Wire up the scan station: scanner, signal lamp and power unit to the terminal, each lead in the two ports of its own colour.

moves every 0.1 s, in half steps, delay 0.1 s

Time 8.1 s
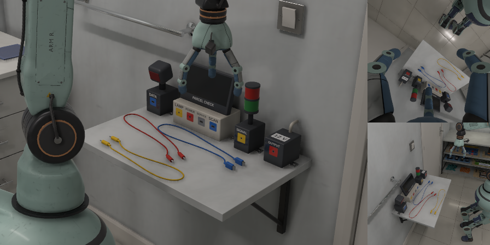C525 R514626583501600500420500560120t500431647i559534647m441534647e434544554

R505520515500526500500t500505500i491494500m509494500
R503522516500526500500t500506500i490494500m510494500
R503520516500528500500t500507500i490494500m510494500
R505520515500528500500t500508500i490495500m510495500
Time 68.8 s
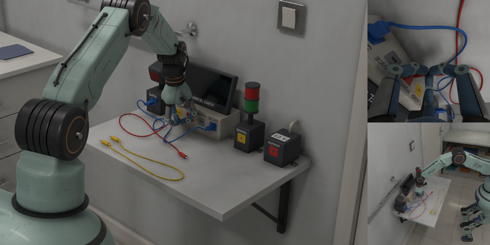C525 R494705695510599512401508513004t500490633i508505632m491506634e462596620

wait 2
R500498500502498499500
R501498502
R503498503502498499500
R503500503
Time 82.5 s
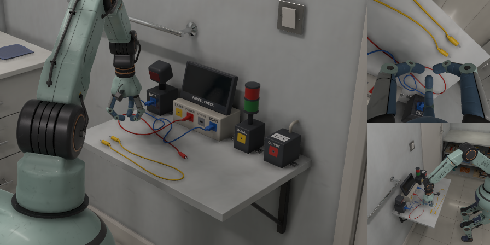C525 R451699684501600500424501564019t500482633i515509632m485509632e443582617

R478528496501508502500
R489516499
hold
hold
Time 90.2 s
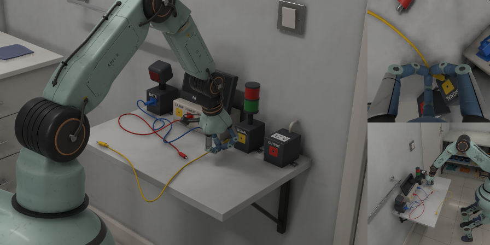C525 R526707658519595524559469575004t500491632i510506634m491504633e477582601

R510494497488500508500
R511494496485500511500
R513494496485500511500
R511494496487500510500
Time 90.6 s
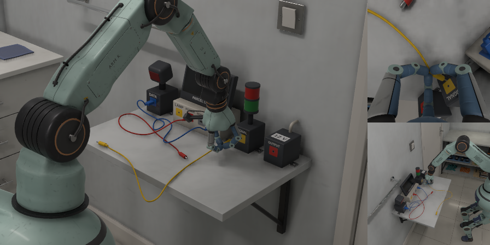C525 R528706657513598515561480577004t500491632i510506634m491504633e479584602

R510494497488500510500
R508494500490500509500
R511496501494500506500
R514496504495500504500
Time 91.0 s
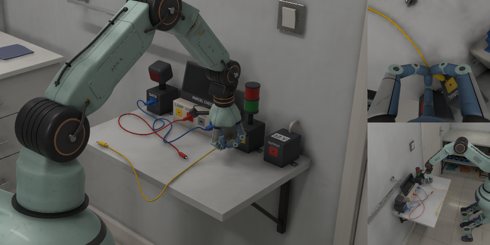C525 R530705656506600507562491578004t500491632i510506634m491504633e481588603

R513496507
R510498505
R507500502
hold
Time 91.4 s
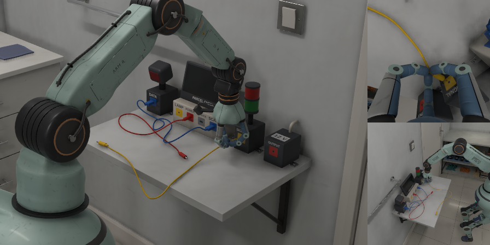C525 R532705657505600506562493578004t500491632i510506634m491504633e482590603

hold
hold
hold
R501498502
R501498504498500501500
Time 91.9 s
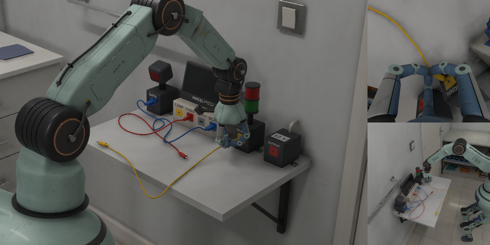C525 R533705657505600506562492578004t500491632i510506634m491504633e482590603

R501498504
R503500501499500503500
R503500503
R506500505
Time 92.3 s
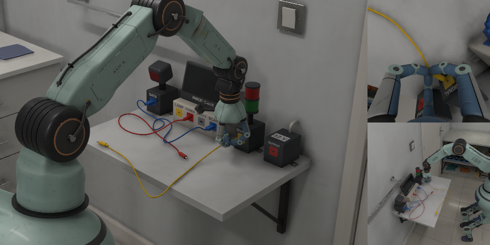C525 R533704658504600505562494578004t500491632i510506634m491504633e483591604

R503500503
R503500503
R504500505
R506500505
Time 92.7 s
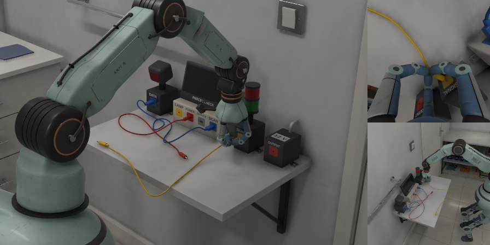C525 R534704659503600505562494578004t500491632i510506634m491504633e483592604

R506500505
R503500503
hold
hold
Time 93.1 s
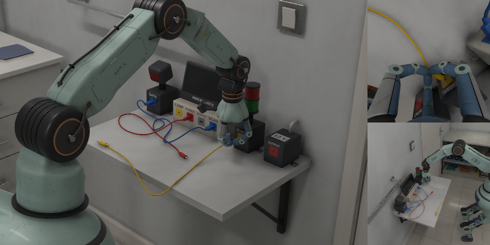C525 R534704659503600505562494578004t500491633i510505633m491503633e483592604

R503500503t500505497i492496495m507498496
Rt500508495i488494491m511496492
R506500505i488494491m512496492
R506500505t500508494i487494490m512496491
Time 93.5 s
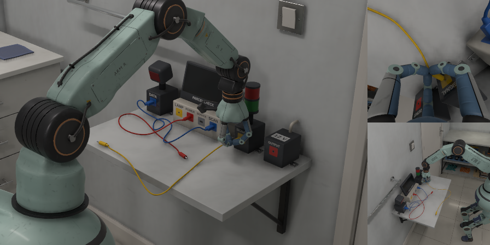C525 R534704659503600505562494578002t500492632i509504633m492502632e483593604

R506500506501500497500t500509494i487494490m513496491
R509500508505500494500m512496491
R509500508508502493500t500507495i489495492m510498493
R506500506508502493500t500505497i492497495m507500496
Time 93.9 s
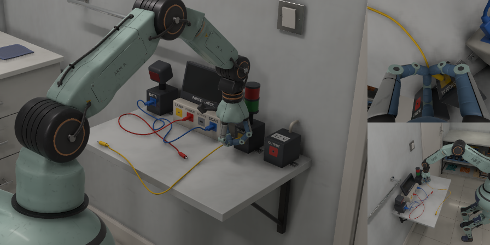C525 R535705660506600507562491578001t500492632i509503633m492501632e483592604

R509498508508502493500t500503498i494498496m506501497
R509498510508502493500t500504498
R510500512508502493500m506501497
R512498511508502493500
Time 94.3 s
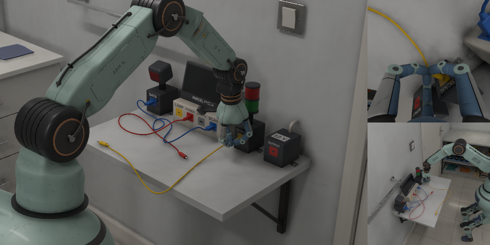C525 R536705661510599512562484577003t500490633i509502633m491500632e482590603

R512498513510502493500t500506497i493499496m507501496
R512498513510502493500t500507496i492499495m508501496
R514496512506502494500i491499495m508501495
Rt500508496i490499494m509501495
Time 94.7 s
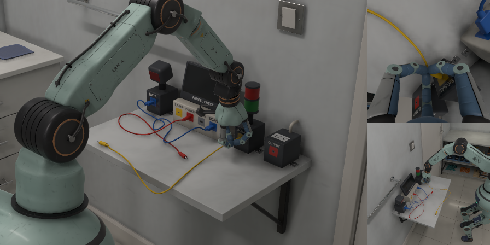C525 R536705661514597517563477575003t500489633i509501633m491499632e481588603

Rt500509495i490499493m510501494
Rt500510495i489498493m511500494
R512498513t500510494i488498492m511500493
Rt500511494m512500492
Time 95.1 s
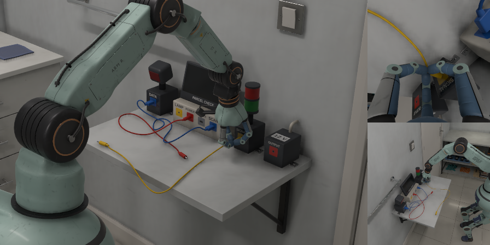C525 R536705662515597518563477574003t500489633i509501633m492498632e481588603

R512498513i487497491
R512498513t500511493i487496490m513499491
R513498515i486496489m513499490
R513498515t500512492m514498490
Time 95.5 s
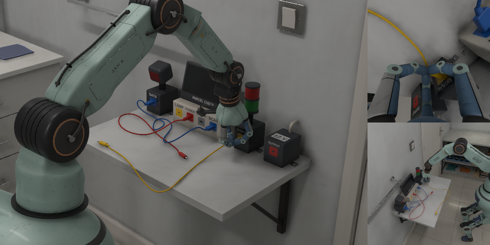C525 R537705662515597518563477574003t500489633i509500633m492498632e482589603

Rt500513492i485496488m515498489
Rt500514492i484496488
Rt500514491i484495487m516498488
Rt500515491i483495487
R515498514i483495486m517497487
R515498516t500516490i482494485m517497486
R518498517i481494484m518497485
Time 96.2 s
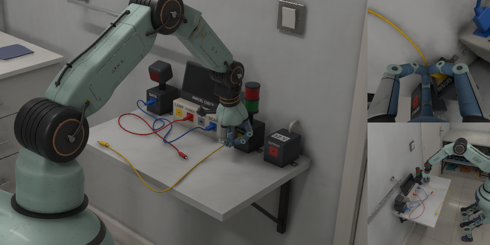C525 R537705662515597518563477575003t500489633i509500632m492497631e482589603

R519498519t500517489
R513498515i480494483m519496484
R506498506t500518488i480493482
R497500499500500500500m520496483
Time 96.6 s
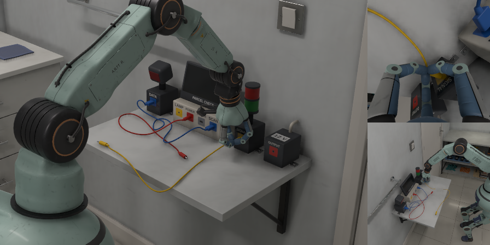C525 R537705662515597518563477574003t500489633i508500632m492497631e482589603

R494500494t500518487i479492480m520495482
R494498494t500515489i481492483m517494484
Rt500505494i490497491m507499492
Rt500494499i502503498m496506499
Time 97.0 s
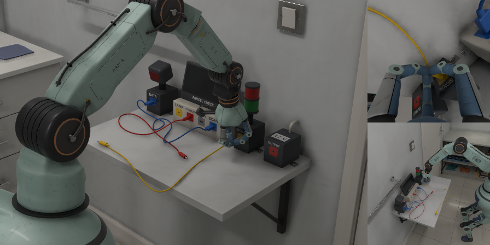C525 R536705661515597518562477575000t500492633i508503633m493500632e481587602

Rt500490500i507506500m491508501
Rt500489501i507507501m491509502
R500500500t500494502i507505502m493507502
Rt500499501i502502501m498503501
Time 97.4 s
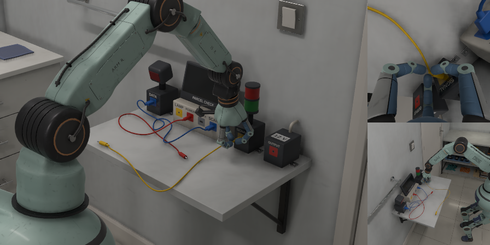C525 R536705661515597518563477575018t500482632i514509632m485507632e481587602

Rt500501500
Ri499499500
Rm501499500
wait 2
R497494497
R494486494
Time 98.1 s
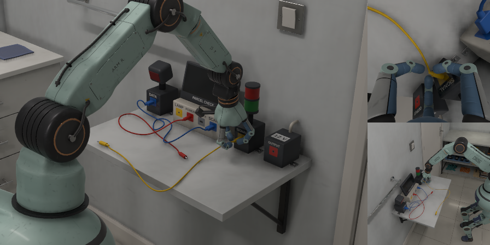C525 R536705661515597518563477575019t500482633i515509633m484509633e481587602

R493480492
R491476490
R487476485
R481476481
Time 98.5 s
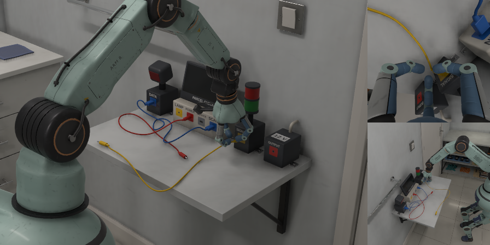C525 R534700659515597518563477574019t500482633i515509633m485509633e479582600

R470476478498496501500
R452480481495492504500
R435488493490488507500
R421498508485482511500
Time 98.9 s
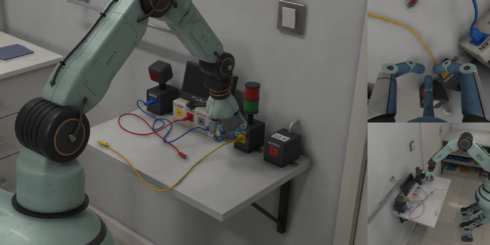C525 R526696655513598516560479577019t500482633i515509633m485509633e473576597

R415504518481478514500
R418506519481478512500
R430514518484480509500
R443526513490484507500
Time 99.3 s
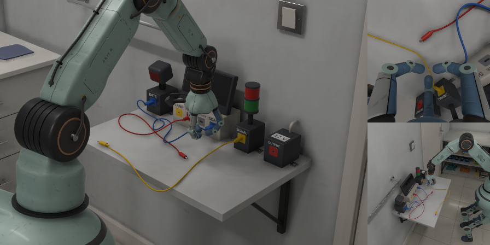C525 R508697658503600504548495588019t500482633i515509633m485508633e468577602

R461534508493490504500
R476532505497494503500
R489522504
R496510501
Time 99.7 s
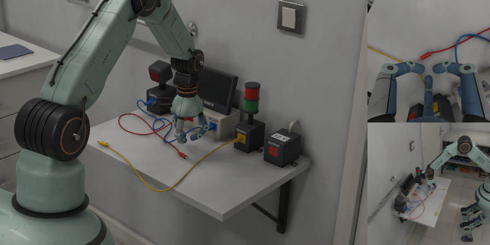C525 R500703659500600500542500591019t500482633i515509633m485508633e467580606

hold
hold
hold
R489514504
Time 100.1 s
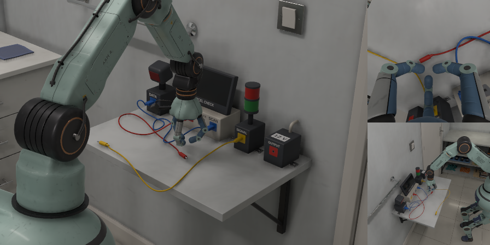C525 R500704660500600500542500591019t500482633i515509633m485508633e467580606

R479528507
R479534507
R485530505
R492526500500502500500
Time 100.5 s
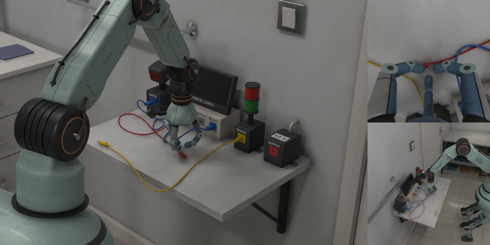C525 R496710661500600500542500591019t500482633i515509633m485508633e467584609

R496526499
R498522501
R499520503
hold
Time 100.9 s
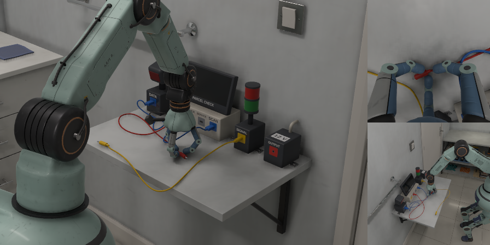C525 R495715661500600500542500591019t500482633i515509632m485508633e468587611

R500504500
Rt500505500i496498500m504498500
hold
Rm504498500
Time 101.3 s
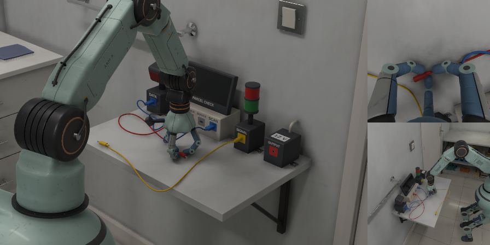C525 R495715661500600500542500591014t500486633i513507632m487507632e468587611

Rt500499500i496498500m500501500
Rt500501499i498499499m502499499
Rt500505496i493496495m508496495
Rt500509495i490494492m512493492
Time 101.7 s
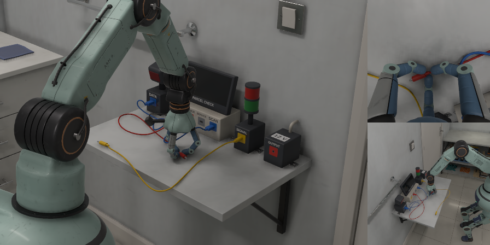C525 R495715661500600500542500591010t500486632i510506631m488507632e468587611

hold
Rt500504498i497498498m505496497
R500496500t500505498i496497498m506495496
R500494500t500506497i495497497m507495495
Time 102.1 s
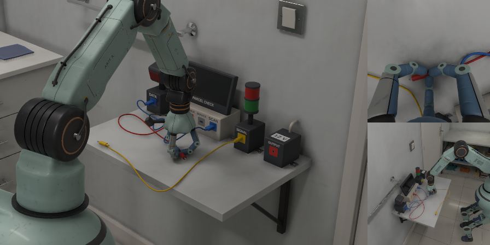C525 R495715661500600500542500591005t500488631i507504630m491507631e468587611

R500490500
R500484500i494497496m508494495
R500480500t500503499i496499498m506496497
R500478500i498499499m505497498
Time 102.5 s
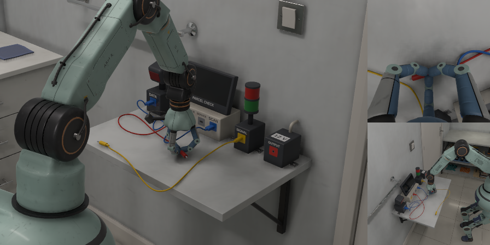C525 R495712661500600500542500591002t500490631i507503630m491505631e467585610

R500476500
R500478500t500503499i497499499
R500486500
Rt500502499
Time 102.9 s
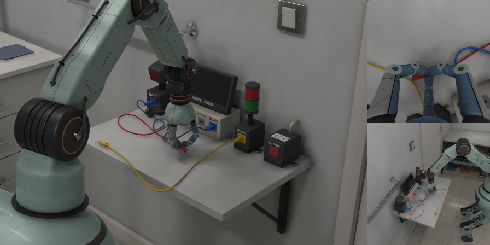C525 R495708661500600500542500591002t500491632i507503631m491506632e466582608

Ri498500499m504497498
Rt500502499
R502498499500498500500i499500499m503497498
R507484496500492500500i499500500
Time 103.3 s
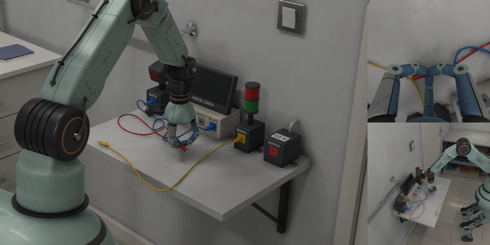C525 R495708661500600500542500591003t500490632i507503631m491506632e466582608

R517470493500486500500
R526460488500480500500
R531456484499474498500m503498498
R534460481497470497500
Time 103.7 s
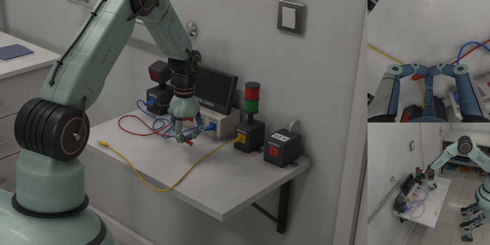C525 R500700658501600500528500596003t500490632i507503631m491506632e466578604

R538470480497466497500
R539484477497464497500
R537496478496464495500
R537500478496466493500
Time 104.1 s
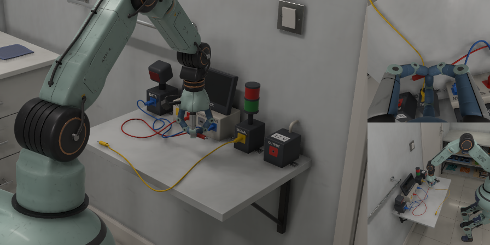C525 R508696654504600498502502600003t500491632i507503631m491506632e468576601

R538500480496466493500
R537498478496464493500
R537498478498466492500
R537498478498466492500
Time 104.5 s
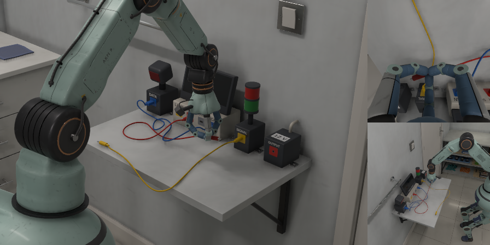C525 R517695649510599497476505597003t500491632i507503631m491506632e471575599

R537500478498466492500
R535500479498464494500
R537500478500464494500
R537498478500466492500
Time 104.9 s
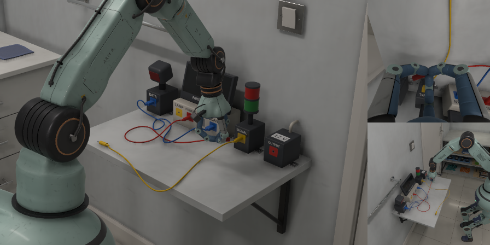C525 R525695644515599500452507587003t500491632i507503631m491506632e473574597

R537498478500466492500
R537500478502464493500
R537500478502466493500
R539498477501466491500
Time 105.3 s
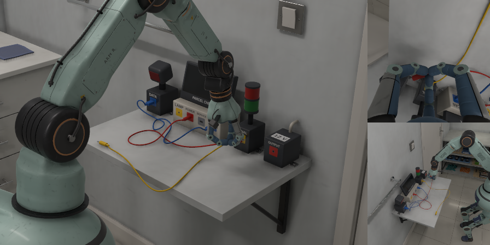C525 R533695640520598505431510572003t500491632i507503631m491506632e475573593

R537498478502466493500
R537500478502464493500
R537500478504464492500
R537500478505464494500
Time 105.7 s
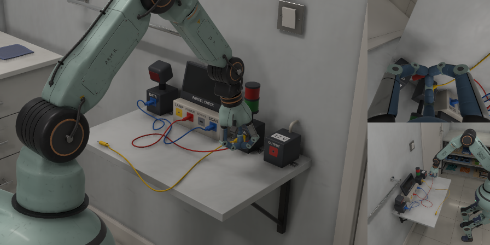C525 R541695635523597513416513552003t500491632i507503631m491506632e479573589

R539500477505464494500
R542514481503466495500
R545530484503468495500
R543544489503472497500
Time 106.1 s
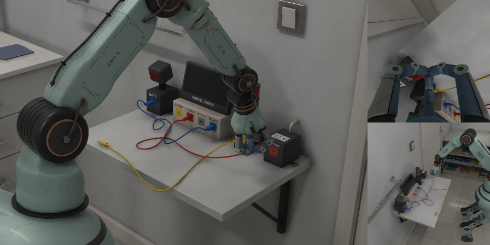C525 R551698631522595521406515530003t500491632i507503631m491506632e485576586

R536548495502480499500
R527542498500488500500
R519530500499492498500
R509516501
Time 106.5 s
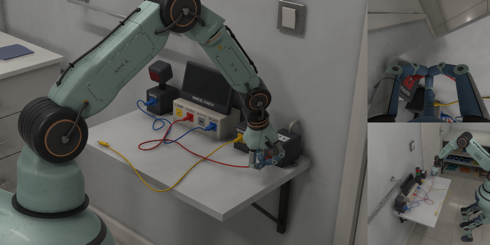C525 R557707631520595523403516519003t500491632i507503631m491506632e492584587

R502506499
hold
hold
R497498505497500505500
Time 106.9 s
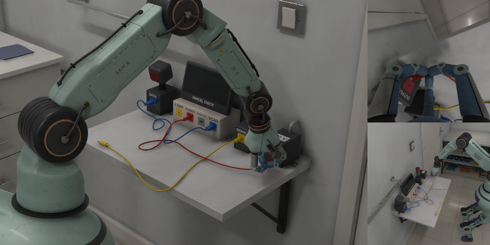C525 R557707631520595524403516519003t500491632i507503631m491506632e492584587

R496496508492500509500
R497494509488502510500
R497494511485502513500
R495494512485500513500
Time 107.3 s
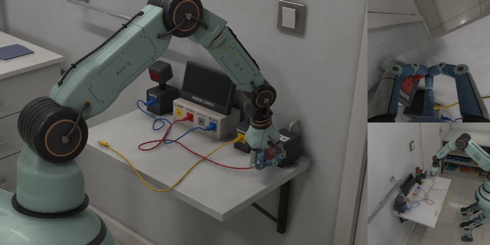C525 R556706632513598516402510519003t500491632i507503631m491506632e493587589

R495494512485500513500
R495496510487502510500
R499496509490502507500
R499496511494500506500
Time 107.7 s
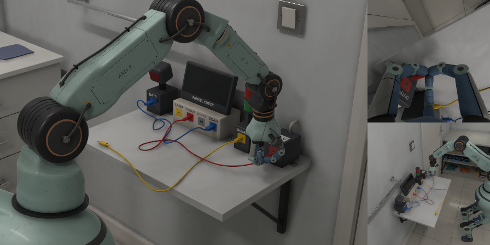C525 R555706634505600506402504519003t500491632i507503631m491506632e493591592

R502496514495500506500
R505496515
R504498513
hold
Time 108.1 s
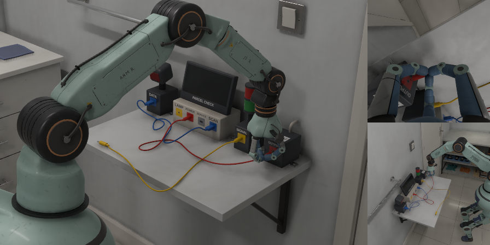C525 R556705637503600504402502519003t500491632i507503631m491506632e494594594

hold
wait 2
R503500501499498498500
R503500503
R503500503
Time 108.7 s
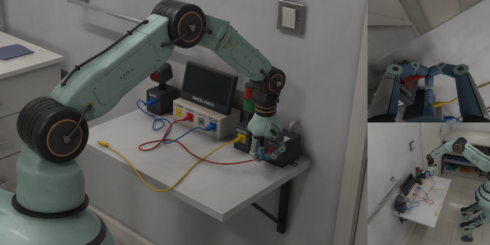C525 R556705637504600504402503518003t500491632i507503631m491506632e494594594

R503500503
R503500503
R504500505
R504500505
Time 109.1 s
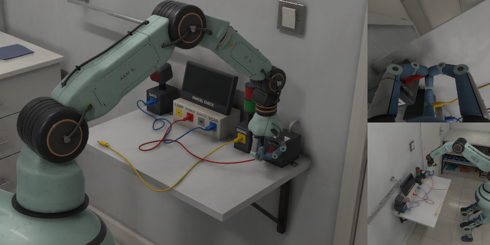C525 R557705638504600504402503518003t500491632i507503631m491506632e494595594

R503500503
R503500503
R504500505
R500500500
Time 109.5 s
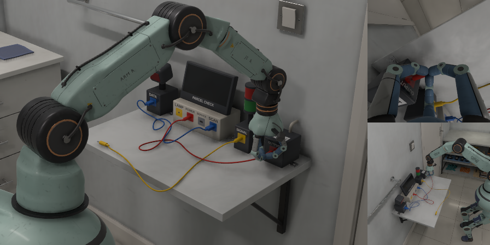C525 R557705639504600504402503518003t500491632i507503631m491507632e495595595

hold
hold
hold
hold
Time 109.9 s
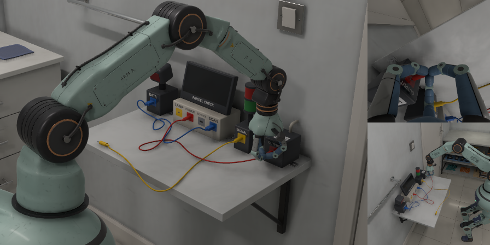C525 R557705639504600504402503518003t500491632i507503631m491506632e495595594

hold
Rm503497498
R501500502t500503498i497499498m505496497
R501500504
R503500503
R504500505
R506500506503500497500
R507500508506500494500
